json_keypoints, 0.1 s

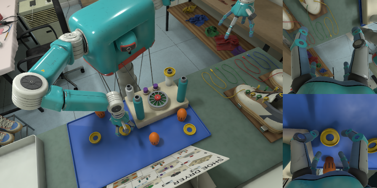R 364 -310 848, 1 0 -100, -90 -44 0, 77, tips 0 -45 123, 45 0 123, 0 45 123, -45 0 123. L 521 298 1145, 0 0 -100, 0 -100 0, 126, tips 0 73 123, 73 0 123, 0 -73 123, -73 0 123. Base. Camera 761 -469 1631, -48 37 -80, 70 71 -9
{"right": {"points": [363.8, -309.8, 968.1, 407.7, -288.5, 848.3, 321.1, -331.5, 847.9], "thumb": [0.0, -45.1, 122.7], "index": [45.2, 0.0, 123.1], "middle": [0.0, 45.0, 122.9], "ring": [-45.0, 0.0, 122.7]}, "left": {"points": [521.6, 298.1, 1264.9, 521.2, 224.8, 1145.1, 521.2, 370.9, 1144.7], "thumb": [0.0, 72.7, 123.1], "index": [72.8, 0.0, 123.1], "middle": [0.0, -72.8, 123.1], "ring": [-72.8, 0.0, 123.1]}, "base": [0.0, 0.0, 0.000]}

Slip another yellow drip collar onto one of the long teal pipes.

{"right": {"points": [366.4, -310.3, 955.3, 405.7, -290.9, 835.3, 327.3, -329.9, 835.3], "thumb": [0.0, -40.1, 122.7], "index": [40.2, 0.0, 123.1], "middle": [0.0, 40.0, 122.9], "ring": [-40.0, 0.0, 122.7]}}
